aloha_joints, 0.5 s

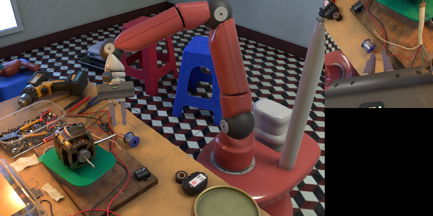R joints 107 18 75 106 19 71 82, 425 -181 57, 31 50 -81, 85 -52 0, 20. Torso joints 131. Camera 846 532 673, -53 -63 -57, -76 65 -2
[1.863, 0.323, 1.307, 1.853, 0.335, 1.231, 1.433, 0.18, 0.131]

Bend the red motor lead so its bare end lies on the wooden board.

[1.734, 0.476, 1.270, 1.746, 0.165, 1.397, 1.320, 0.22, 0.131]
